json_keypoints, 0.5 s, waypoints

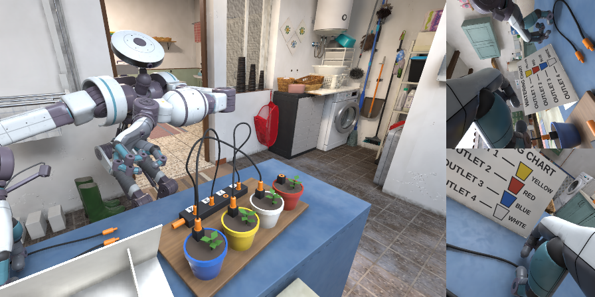R 625 -726 20, 0 -1 -100, 87 -49 1, 10, tips 24 37 133, 26 79 135, 9 54 93. L 741 -445 190, 91 -13 -40, 8 99 -15, 17, tips 24 -32 133, 25 -84 135, 9 -55 93. Base. Camera 1166 -744 455, -51 76 -39, 83 56 0
{"right": {"points": [624.7, -725.2, 139.7, 612.0, -718.8, 19.7, 637.8, -733.2, 19.8], "thumb": [24.2, 36.7, 133.0], "index": [26.0, 79.2, 135.2], "middle": [8.9, 54.1, 93.2]}, "left": {"points": [632.4, -428.6, 237.5, 742.7, -426.5, 186.9, 739.8, -462.6, 192.5], "thumb": [24.2, -32.2, 133.4], "index": [25.5, -84.1, 135.5], "middle": [8.6, -54.6, 93.0]}, "base": [0.0, 0.0, 0.000]}

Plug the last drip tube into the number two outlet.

{"right": {"points": [623.6, -724.7, 113.2, 610.8, -718.2, -6.9, 636.9, -732.8, -6.7], "thumb": [24.4, 36.0, 133.5], "index": [26.5, 79.7, 134.8], "middle": [8.9, 54.1, 93.3]}, "left": {"points": [632.4, -428.5, 237.4, 742.7, -426.5, 186.8, 739.9, -462.4, 192.4], "thumb": [23.4, -32.1, 133.5], "index": [25.1, -83.8, 135.4], "middle": [8.6, -54.6, 93.1]}, "base": [0.1, 0.0, 0.000]}
